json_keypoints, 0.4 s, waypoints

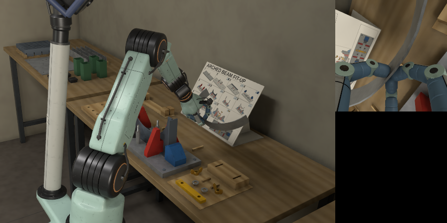R 573 282 1022, 60 -7 -80, -80 7 -60, 1, tips 0 -9 132, 3 5 131, -8 5 131. Base. Camera -413 -840 1706, 53 75 -40, 82 -57 4
{"arm": {"points": [501.7, 290.7, 1118.3, 581.5, 281.3, 1028.6, 565.0, 282.7, 1016.2], "thumb": [0.0, -9.4, 132.4], "index": [2.8, 5.3, 131.1], "middle": [-8.1, 5.2, 130.7]}, "base": [0.0, 0.0, 0.000]}

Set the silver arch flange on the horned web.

{"arm": {"points": [404.8, 408.9, 1109.3, 520.1, 401.3, 1072.8, 505.3, 400.8, 1042.0], "thumb": [0.0, 9.5, 115.9], "index": [-17.9, -10.7, 105.8], "middle": [13.5, -7.5, 108.1]}, "base": [0.0, 0.1, 0.000]}
